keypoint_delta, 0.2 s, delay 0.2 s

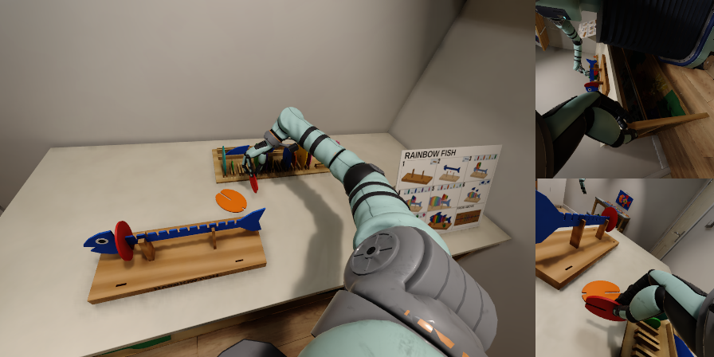R 10 473 506, -3 97 -25, -98 -8 -20, 1, tips 12 31 105, 18 43 106, 4 46 105. L -542 475 -292, -35 85 40, -75 1 -66, 10, tips 13 -28 104, 18 -51 105, 3 -51 105. Base. Head -45 37. Camera 1326, 9 69 72, 99 -13 0

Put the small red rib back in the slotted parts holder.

R500493477463501606472500608t502506498i500500500m500498499 L501500500496499496503499502t500500500i500500500m500500500 B500500500 E500500
